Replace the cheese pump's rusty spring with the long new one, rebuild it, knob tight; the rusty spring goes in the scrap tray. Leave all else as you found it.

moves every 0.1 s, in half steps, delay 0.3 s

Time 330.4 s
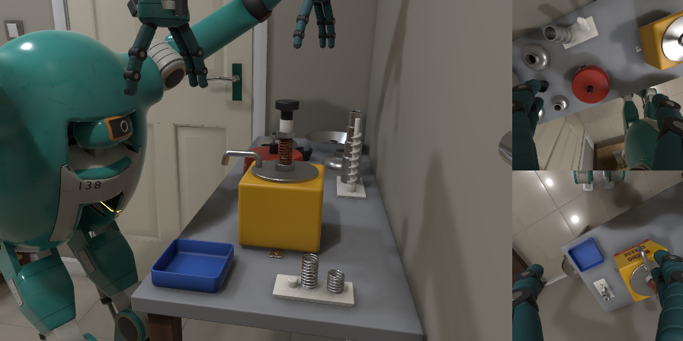C518 R464514421500600501556499583126t500425646i512574647m488574647e417471364 L534499496500600501444500417126t500575645i512426647m488426647e500475553

hold
B500500505
B501500519
B502500537
B502501552
B503501560
B503501562
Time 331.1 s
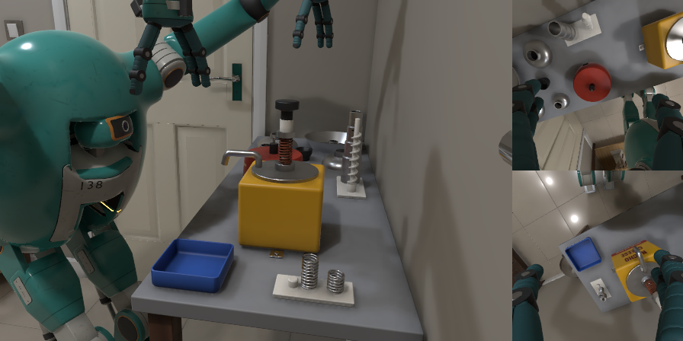C518 R468514425500600501552499586126t500425646i512574647m488574647e424471366 L533499503500600501449501414126t500575645i512426647m488426647e496475559

B502500556
B502500545
B501500529
B501500512
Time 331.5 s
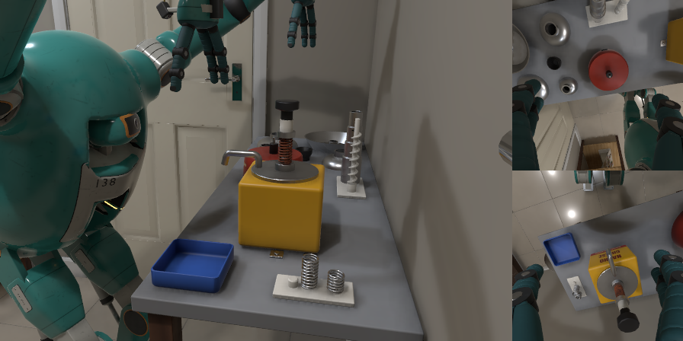C518 R477515439500600501535499594126t500425646i512574647m488574647e445471373 L528499528500600500465500406126t500575645i512426647m488426647e481475576

hold
hold
hold
hold
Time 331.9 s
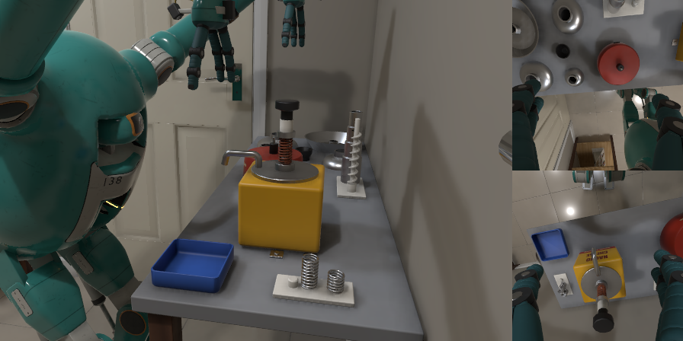C518 R479514444500600501530499595126t500425646i512574647m488574647e451471376 L525499535500600500470500404126t500575645i512426647m488426647e476475580

hold
hold
R497500496 L499500496t500499500i500501500m500501500
R490500485 L497502480t500491500i500509500m500509500
R479500469498500500500 L496504456t500488500i500512500m500512500e516498484
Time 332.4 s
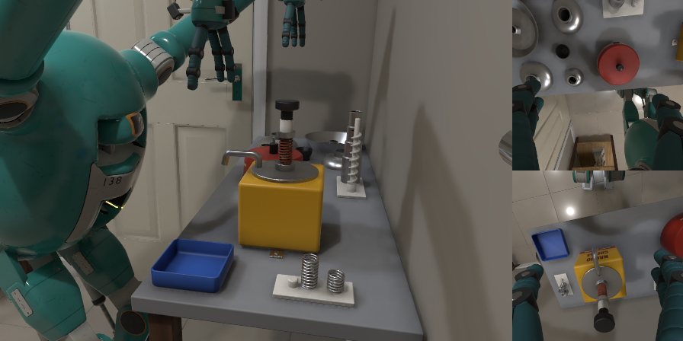C518 R479514443500600501530499595126t500425646i512574647m488574647e450471376 L525499535500600500470500405126t500575645i512426647m488426647e476475580

R470500456 L494504428t500489500i500511500m500511500e530498470
R467500450 L491506406t500492500i500511500m500511500e539496458
R464498446 L489508394t500494500i500511500m500511500e535484449
R464498446 L489508394t500494500i500511500m500511500
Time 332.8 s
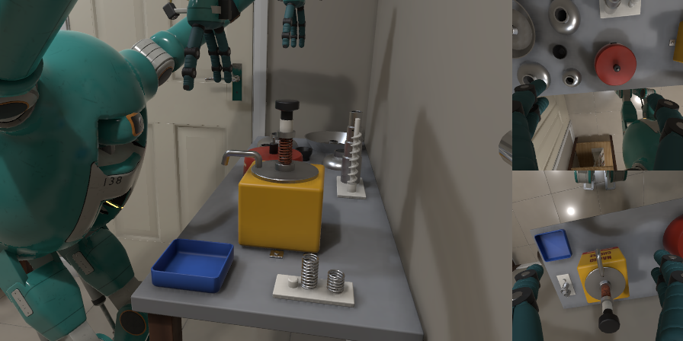C518 R476515439500600500530500595126t500425646i512574647m488574647e447472370 L524500529500600500470500405112t500565646i512436647m488436647e479474576

R464500448 L489508394t500494500i500510500m500510500
R464500448 L491508396t500493500i500504500m500504500
R464500446 L491508396t500492500i500504500m500504500
R464500448 L491508396t500499500i500501500m500501500e518476425
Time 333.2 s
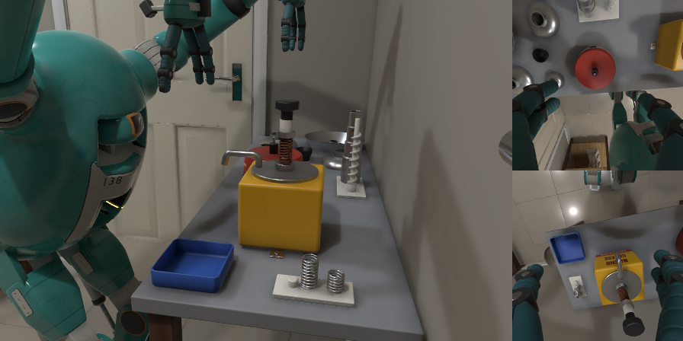C518 R469514429500600500530500595126t500425646i512574647m488574647e440473363 L522501509500600501470501405093t500558646i512448647m488448647e485471567

R470500456 L489508394500500498500t500497500i500507500m500507500e513476419
R475500465 L489508394t500499500i500501500m500501500e511482418
R487500480 L491508396i500501500m500501500
L491508396t500489499i500507499m500507499
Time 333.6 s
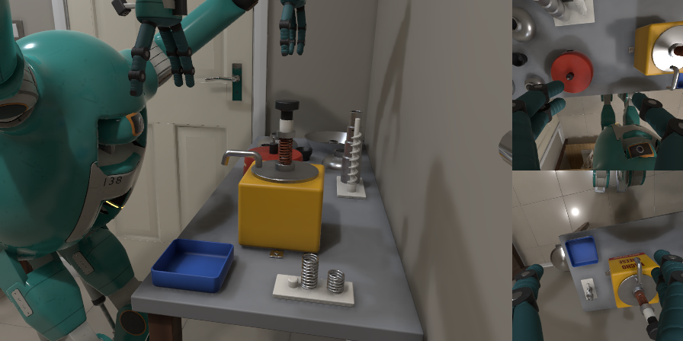C518 R461514416501600500530500595126t500425646i512574647m488574647e427477352 L520504483499600501470500405080t500551646i512453647m488453647e491465546

L491508396t500497500i500499500m500499500
R500500502 L491508396
L490508398t500503500e491502404
L490508402e485504407
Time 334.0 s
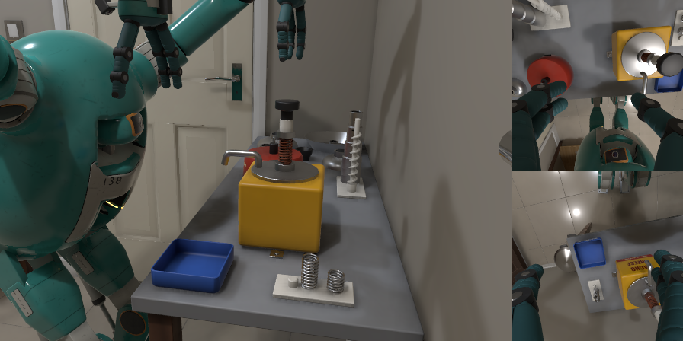C518 R458515413500600500530500595126t500425646i512574647m488574647e424478350 L518506460500600501470501405069t500544646i512459646m488459646e493464526

L493506422498500498500
L495504448
L499502476
hold
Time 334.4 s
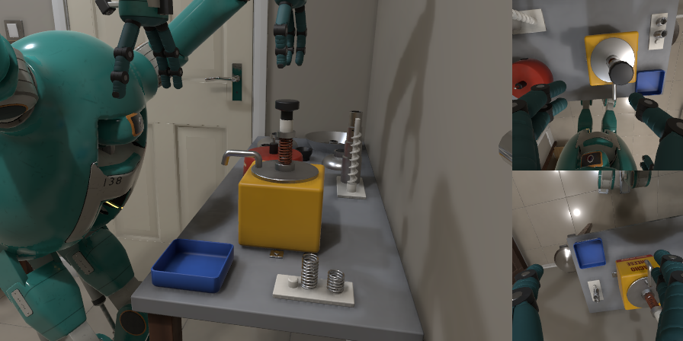C518 R458514413500600500530500595126t500425646i512574647m488574647e424478350 L515507438499600501470500405074t500546646i512455647m488455647e491465506

L500500500
hold
L500502500t500496500i500504500m500504500
L502514500t500495500i500505500m500505500
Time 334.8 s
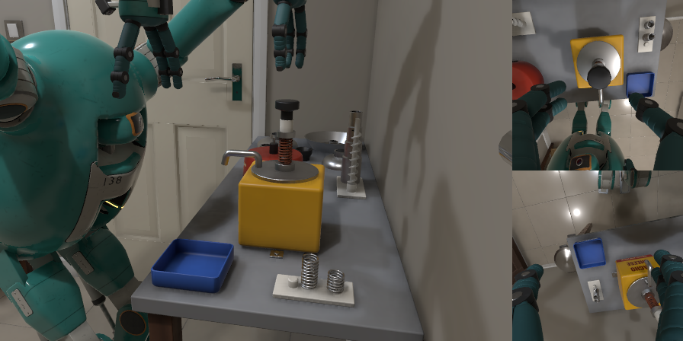C518 R458515413500600500530500595126t500425646i512574647m488574647e424478350 L515508433500600500470500405074t500547646i512455647m488455647e490466503

L502530498
L502544498t500495500i500505500m500505500
L502550498t500495500i500505500m500505500
L502550498t500499500i500501500m500501500
L502546498t500493499i500505499m500505499
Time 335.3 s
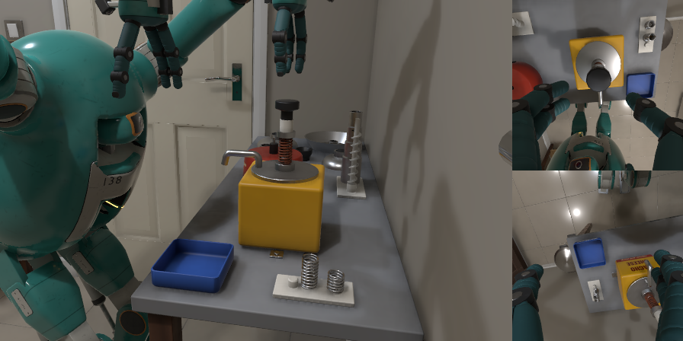C518 R458515413500600500530500595126t500425646i512574647m488574647e424478350 L515512433500600500470500405066t500542646i512459647m488459647e492468504

L502538500t500499500i500501500m500501500
L500530500t500493499i500506499m500506499
L500516500t500501500i500499500m500499500
Li500499500m500499500
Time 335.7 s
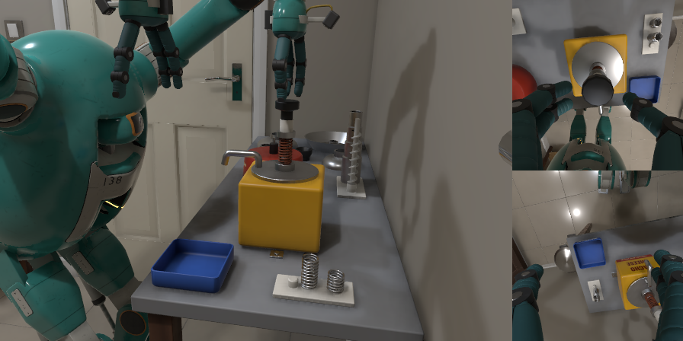C518 R458515413500600500530500595126t500425646i512574647m488574647e424478350 L515523433500600500470500405056t500536645i512464646m488464646e495471505

hold
L500500500
Lt500496500i500504500m500504500
Lt500488500i500512500m500512500
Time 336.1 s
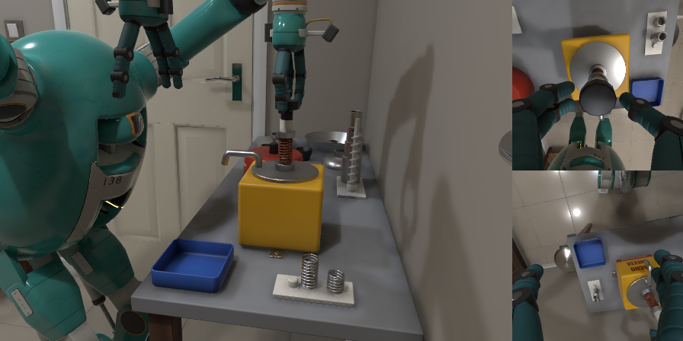C518 R458515413500600500530500595126t500425646i512574647m488574647e424478350 L515526433500600500470500405055t500536645i512464646m488464646e496472505

Lt500488500i500512500m500512500
Lt500488500i500512500m500512500
Lt500498500i500500499m500500499
Lt500489496i500506498m500506498
Lt500480492i500513495m500513495
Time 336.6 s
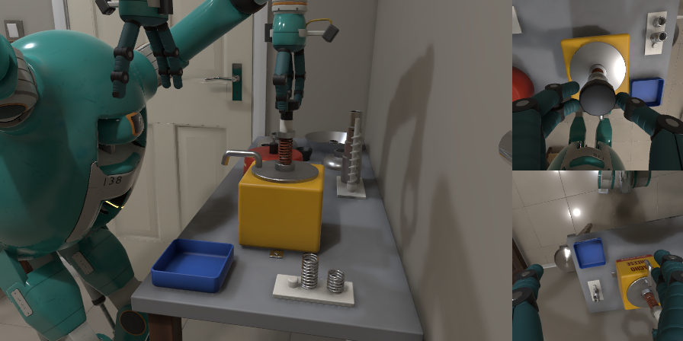C518 R458515413500600500530500595126t500425646i512574647m488574647e424478350 L515526432500600500470500405037t500528646i512474647m488474647e496472505

Lt500476490i500517495m500517495
L500500502500498500500
L500500502500488500500t500475490i500519494m500519494
L500498502500476500500
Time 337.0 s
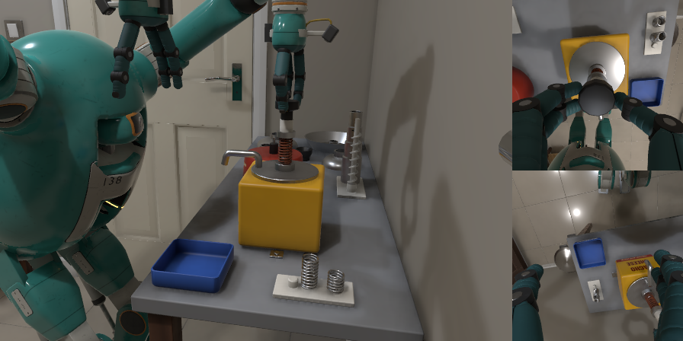C518 R458515413500600500530500595126t500425646i512574647m488574647e424478350 L515526432500600500470500405035t500526645i512474646m488475646e496472505

L500498502500456500500e491488495
L502498502500438500500
L500498502500418500500
L500498502498404500500
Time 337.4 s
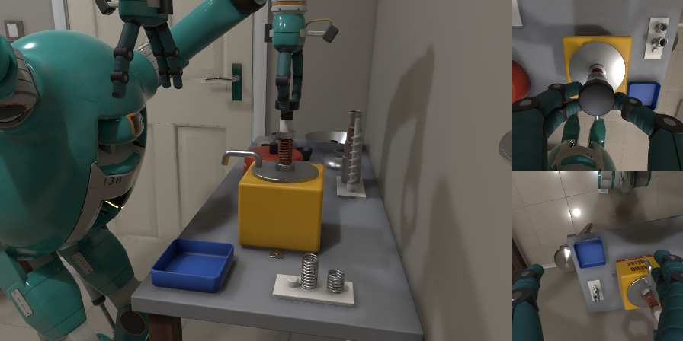C518 R458515413500600500530500595126t500425646i512574647m488574647e424478350 L515526432500600500487500401034t500526645i512475646m488475646e495471505

L500498502498396500500e482478499
L500498502498396500500
L500498502500398500500
L500498502500398500500
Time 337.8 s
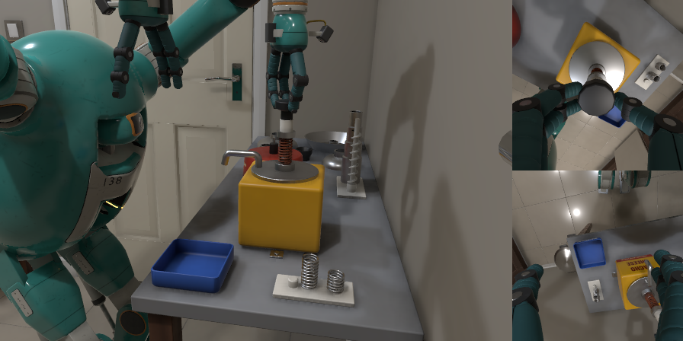C518 R458515413500600500530500595126t500425646i512574647m488574647e424478350 L515526432500600500551500414034t500526645i512475646m488475646e492467504

L498498502500398500500
L498498502498398498500e492490499
L498498502498398498500e501498504
L498498502498398500500
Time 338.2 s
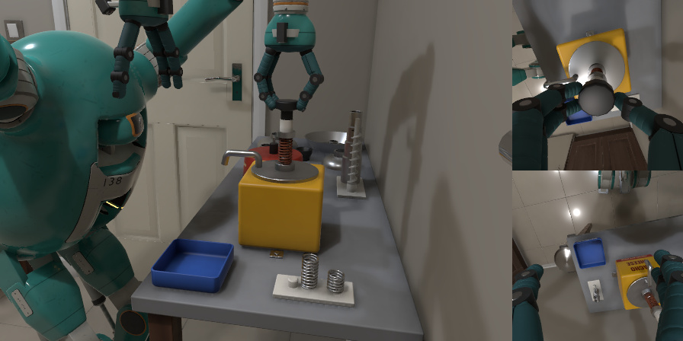C518 R458515413500600500530500595126t500425646i512574647m488574647e424478350 L515526432500600500597500474034t500526645i512475646m488475646e489464503

L498498500500398500500e500500500
L498498500500398500500
L498498500498398500500e500498502
L498498500500398500500
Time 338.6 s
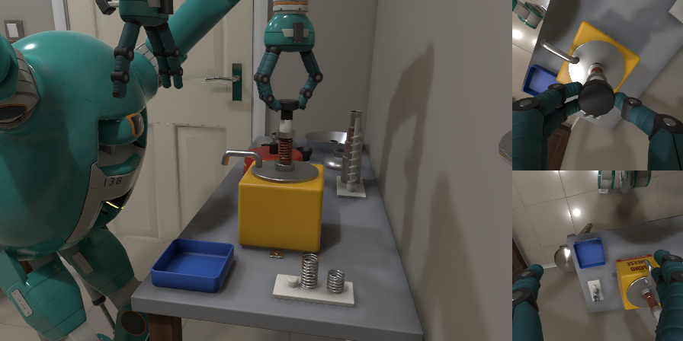C518 R458514413500600500530500595126t500425646i512574647m488574647e424478350 L515526433500600500588500548034t500526645i512475646m488475646e489464503

L498498500500398500500
L498498498500406498500
L498498498498440498500
hold
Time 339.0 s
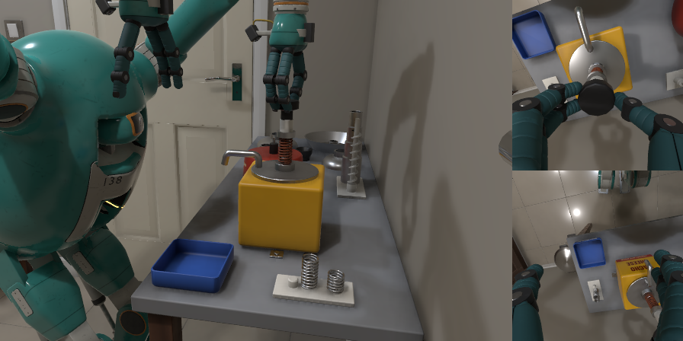C518 R458515413500600500530500595126t500425646i512574647m488574647e424478350 L515526433500600500531500595034t500526645i512475646m488475646e487462503

hold
L500498498500500500500
Lt500481493i500514496m500514496
L500498498500504500500t500494498i500505499m500505499
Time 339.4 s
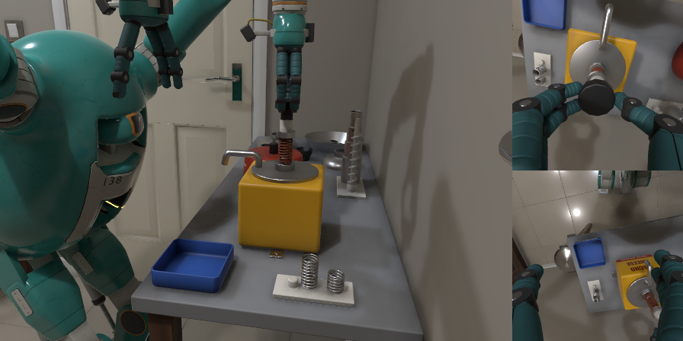C518 R458515413500600500530500595126t500425646i512574647m488574647e424478350 L515526433500600500504500600034t500526645i512475646m488475646e486461502

L500498498500508500500t500501500i500499500m500499500
L500498500500510500500t500502500i500498500m500498500
L500498500500518500500t500502500i500496500m500496500
L500500500502542500500
L500502500502568500500i500498500
L500502500502588500500
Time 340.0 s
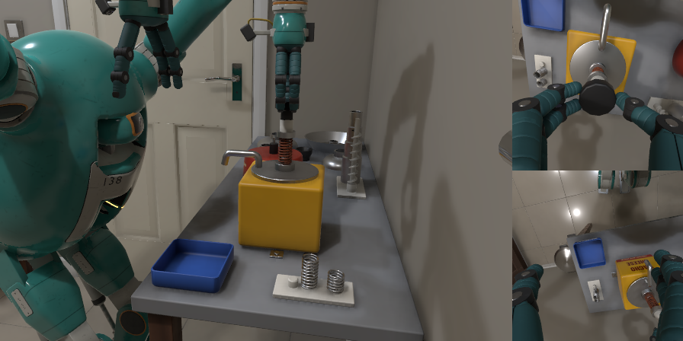C518 R458515413500600500530500595126t500425646i512574647m488574647e424478350 L515526433500600500510500599039t500529645i512473646m488473646e486461502

L500500500500600500500
L500500500500604500500t500501500
L500500502502604500500
L500502500502606500500
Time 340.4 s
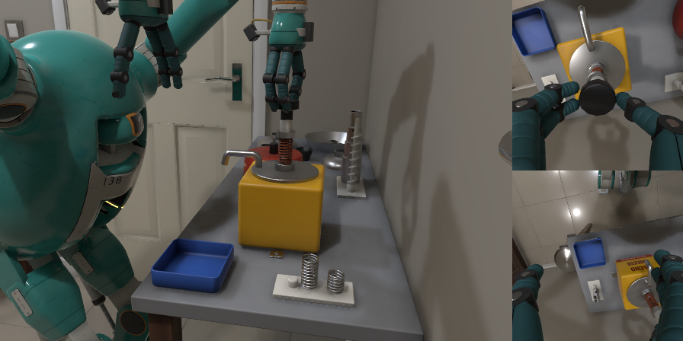C518 R458515413500600500530500595126t500425646i512574647m488574647e424478350 L515526432500600500560500580042t500530645i512471646m488471646e490465504

L500500498502606500500i500499500m500499500e512516502
L500500500502604500500
L500500500502604500500
L500502500500604500500
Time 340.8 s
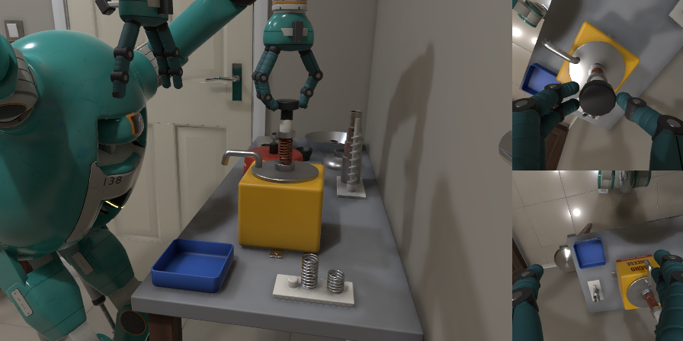C518 R458515413500600500530500595126t500425646i512574647m488574647e424478350 L515526433500600500599500513043t500531645i512471646m488471646e494469505

L500500500500606500500e510514503
L500500500502606500500
L500500500502604500500
L500500500502604500500
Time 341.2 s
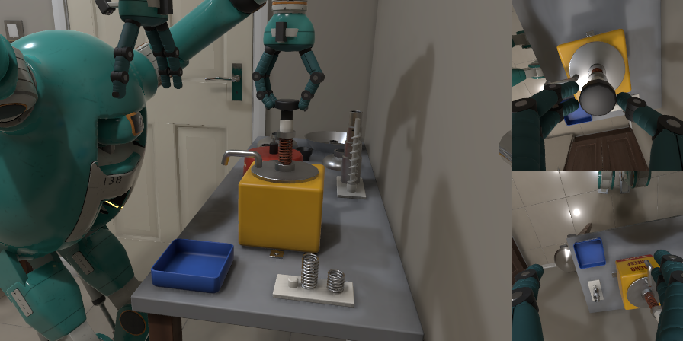C518 R458515413500600500530500595126t500425646i512574647m488574647e424478350 L515526433500600500580500439044t500531645i512470646m488470646e496473505

L500500500502604500500t500501500
L500500498500606500500e508512499
L500500500500606500500
L500500500502604500500
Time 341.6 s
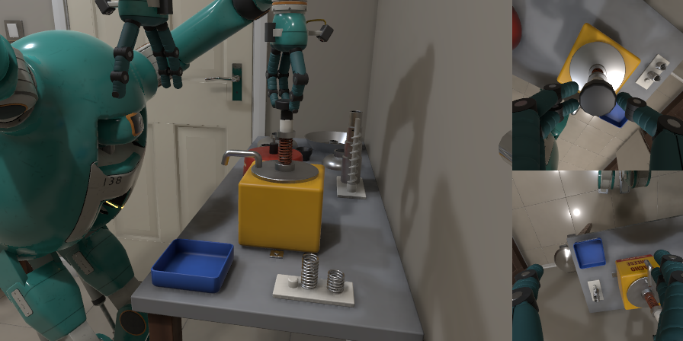C518 R458515413500600500530500595126t500425646i512574647m488574647e424478350 L515525433500600500513500401044t500531645i512470646m488470646e499477505

L500502500502604500500
L500500500502604500500
L500500500502606500500
L500500500502606502500e503510495
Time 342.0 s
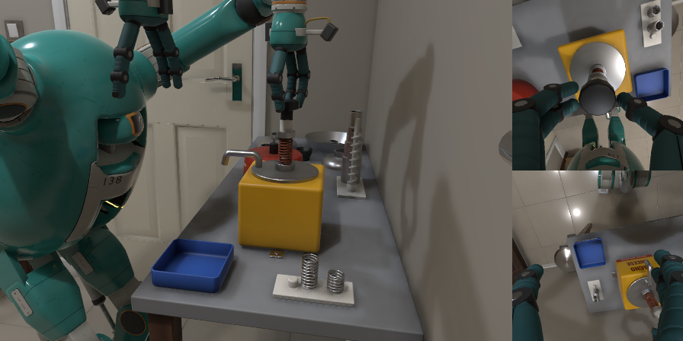C518 R458515413500600500530500595126t500425646i512574647m488574647e424478350 L515526433500600500439500421045t500532645i512470646m488470646e501480505

L500500500502606502500
L498500500500606500500
L500500500500604500500
L500500500502604500500
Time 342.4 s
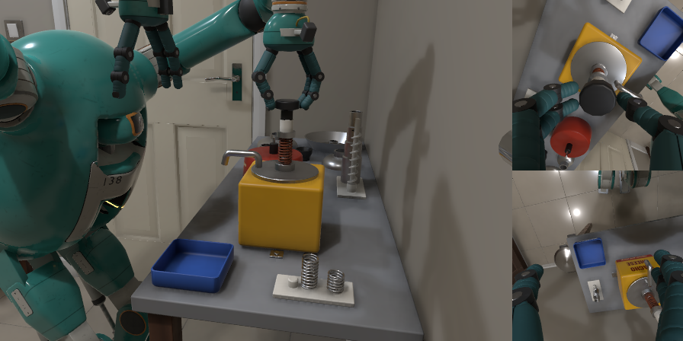C518 R458515413500600500530500595126t500425646i512574647m488574647e424478350 L515526433500600500401500487045t500532645i512470646m488470646e502483504

L500500498502606500500
L500500498502606500500e501506496
L500500500502598500500
L500500502500562500500
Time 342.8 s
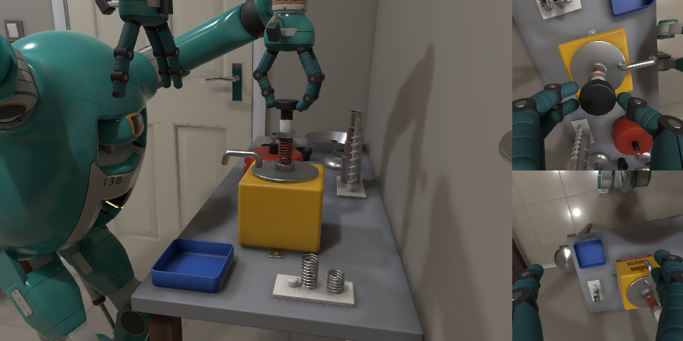C518 R458514413500600500530500595126t500425646i512574647m488574647e424478350 L515526433500600500421500561045t500532645i512470646m488470646e503486504

L500502502500522500500
L500500500
hold
hold
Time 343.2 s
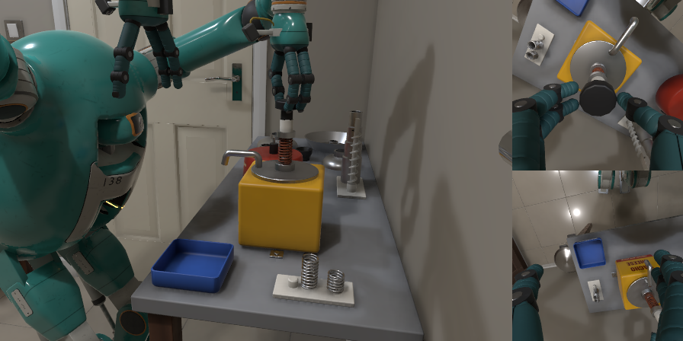C518 R458515413500600500530500595126t500425646i512574647m488574647e424478350 L515526433500600500467500594045t500532645i512470646m488470646e503487504

hold
L500500500500496500500t500492500i500508500m500508500
L500500500500494500500t500497500i500501500m500502500
L500500500500490500500t500490498i500507499m500507499
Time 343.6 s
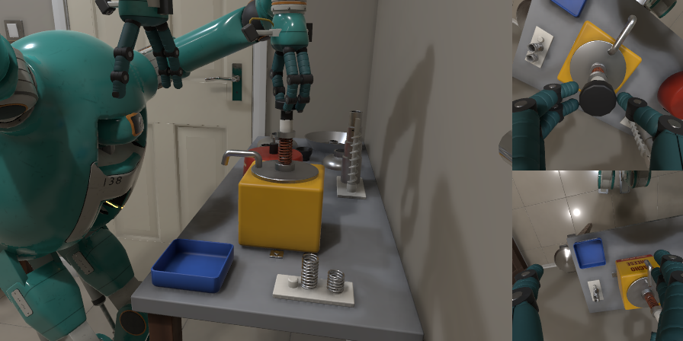C518 R458515413500600500530500595126t500425646i512574647m488574647e424478350 L515526433500600500466500594045t500532645i512470646m488470646e503487504

L500500500500484500500t500482494i500512497m500512497
L500500498500468500500t500477491i500517495m500517495
L500498498498448500500
L502498498498422500500t500481494i500513496m500514496
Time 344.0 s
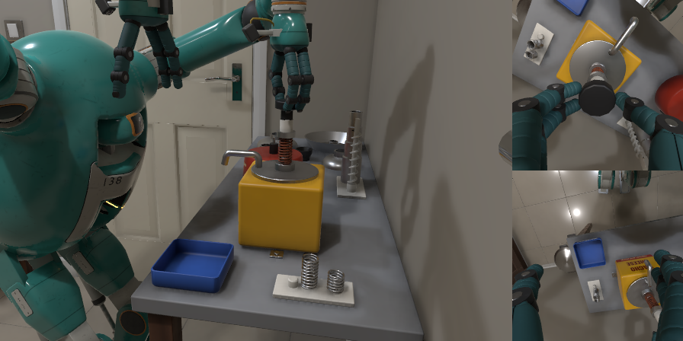C518 R458515413500600500530500595126t500425646i512574647m488574647e424478350 L515526433500600500459500591036t500527645i512475646m488474646e503487504

L502498500498402500500i500514496m500515496
L502498500498394500500t500478492i500516495m500517495e494482501
L502498500498392500500t500476491i500517495m500518494
L500498500500390500500t500481494i500513497m500514496
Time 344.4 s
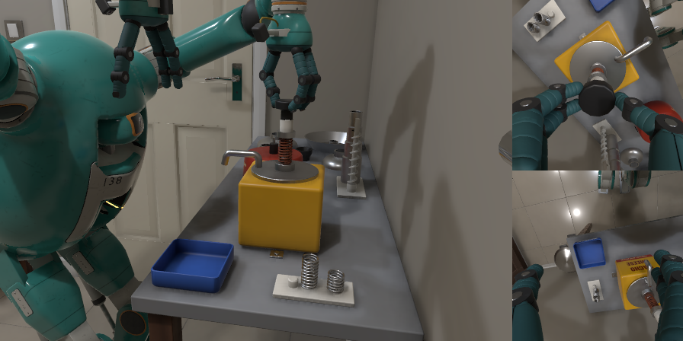C518 R458514413500600500530500595126t500425646i512574647m488574647e424478350 L515526433500600500418500557035t500527645i512475646m488475646e503485504

L500498500500390500500t500480494i500513496
L500498500498390498500t500483495i500512497m500512497
L500498500498392498500
L500500502498390500500e490478503
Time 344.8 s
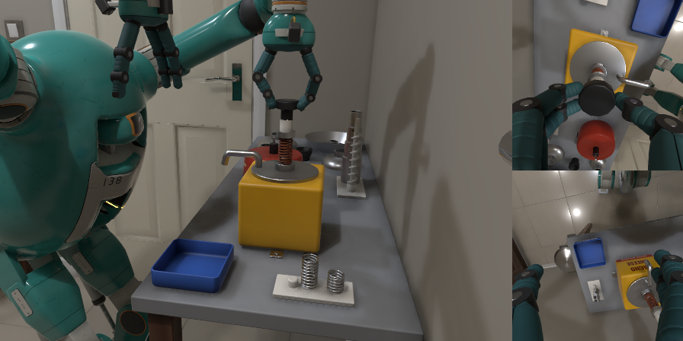C518 R458515413500600500530500595126t500425646i512574647m488574647e424478350 L515526432500600500402500479034t500527645i512475646m488475646e502482504

L500500502498392500500
L500500502500392500500
L500498502500392500500t500480494i500514496m500515496
L500500502498390500500t500478492i500516495m500517495
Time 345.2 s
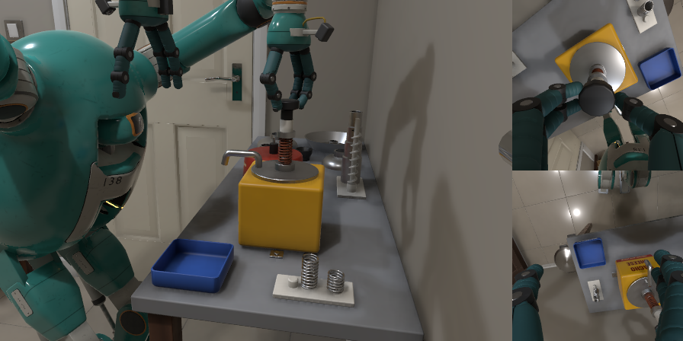C518 R458515413500600500530500595126t500425646i512574647m488574647e424478350 L515526432500600500448500414035t500527645i512475646m488475646e500478505

L498500502498390500500t500475491i500518494m500518494
L498498500498390500500t500478492i500516495m500516495
L498498500500392500500t500481494i500512496m500513496e486478498
L498498500498392500500t500479493i500514496m500515496
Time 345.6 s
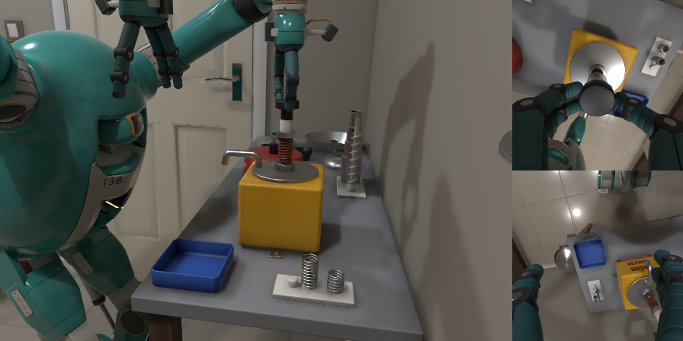C518 R458515413500600500530500595126t500425646i512574647m488574647e424478350 L515525433500600500527500404034t500527645i512476646m488475646e498476505

L498500500498392500500t500481494i500512496m500513496
L498498500498392500500t500479493i500514496m500515496
L500498500500392500500t500481493i500512496m500513496
L500498500500392500500t500482495i500511497m500512497e481478495
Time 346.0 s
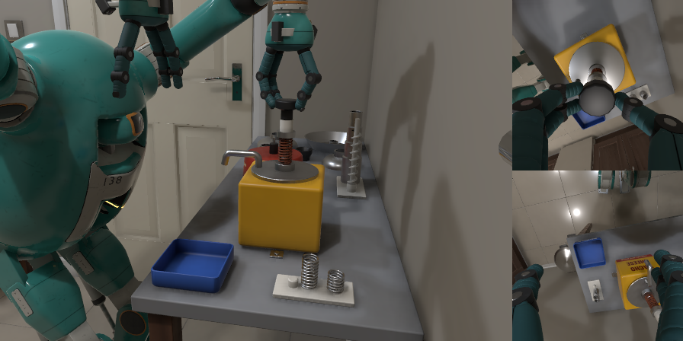C518 R458515413500600500530500595126t500425646i512574647m488574647e424478350 L515525433500600500588500453034t500527645i512476646m488475646e496472505

L500498500498390500500
L498498500498390498500
L500498500500392500500t500483494
L500500498500392500500
